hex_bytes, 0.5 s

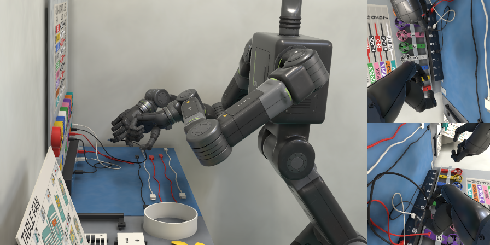R -217 500 1787, -76 64 4, -4 1 -100, 5, tips 17 33 106, 19 60 108, 7 45 63, -10 44 56, -22 42 51. L -123 462 1570, -41 65 -64, 84 0 -54, 14, tips 17 -26 107, 17 -67 107, 6 -44 74, -10 -41 66, -22 -39 60. Base. Camera 601, 1 23 97, 100 -6 0

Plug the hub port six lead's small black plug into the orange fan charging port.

82898BB2564C809680FFF7FE7E880F80380F8038008008008008008008008008007FC7FD80C7EB7EF7F7D94800800800800800800800800800800800800800800800800800800
